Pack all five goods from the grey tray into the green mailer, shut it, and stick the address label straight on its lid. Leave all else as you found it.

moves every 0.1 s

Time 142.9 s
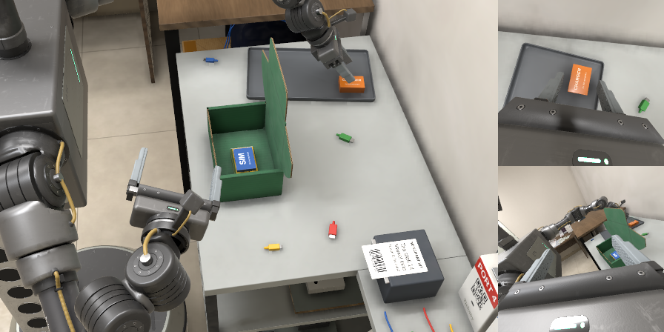C551 R470690405506507600596527492110e441744321 L566769546561579499499500400063e468705574

L511522498500501499500
L510524498
L507522499500501500487
L503518499
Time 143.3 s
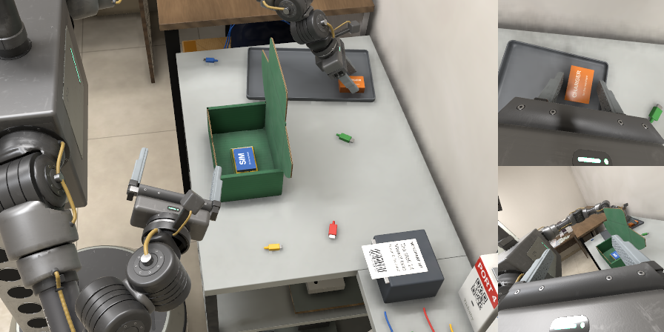C551 R470690405506507600596527492110e441744321 L569778545561579498497500400063e470710570

L501513500
L500507500
L500503500
hold
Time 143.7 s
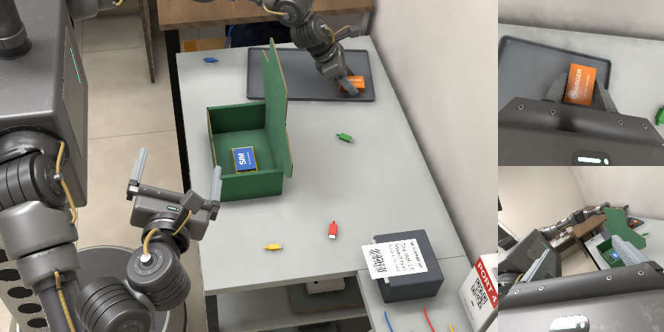C551 R470690405506507600596527492110e441744321 L569780545561579498497500400050e470713569

L500500500500500500493
hold
hold
L500500500500500500497
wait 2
R501500501500500502500 L499493501
R503501502500501505500 L499485501
